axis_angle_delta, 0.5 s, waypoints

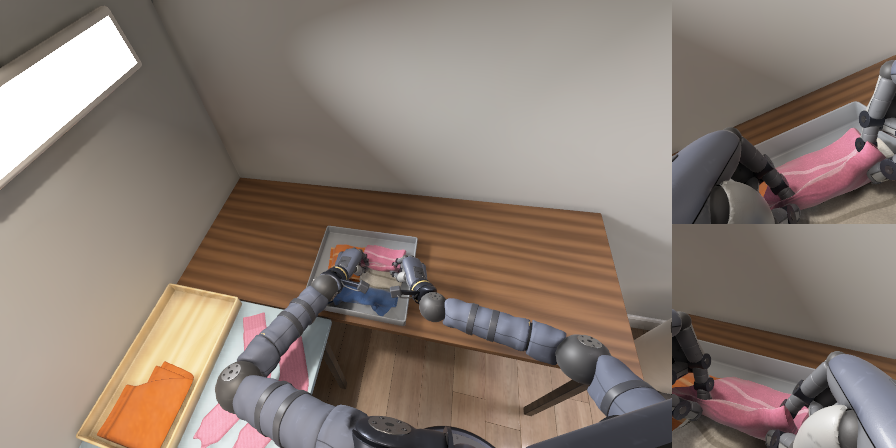R 577 272 50, 30 56 -77, 94 -2 34, 0, tips 16 39 124, 17 53 125, 7 45 63, -10 43 56, -22 42 51. L 578 359 49, 32 -31 -89, -94 2 -34, 0, tips 15 -41 123, 17 -55 124, 7 -45 62, -10 -43 56, -22 -42 51. Base. Camera 54 213 972, 58 24 -78, 21 -97 -14

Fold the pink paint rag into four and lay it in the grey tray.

right position: -0.5 -0.1 -0.4; rotation: -0.95 -0.31 -0.03 0.5; thumb: 0.3 2.8 -1.4; index: 0.5 -2.7 -1.4; middle: 0.0 0.0 0.0; ring: 0.0 0.0 -0.1; little: 0.0 0.0 0.0
left position: -0.5 0.0 -0.4; rotation: -0.53 0.80 -0.29 0.1; thumb: 0.4 -2.6 -1.3; index: 0.5 2.5 -1.3; middle: 0.0 0.0 0.0; ring: 0.0 0.0 0.0; little: 0.0 0.0 0.0
base: 0.0 0.0 0.0
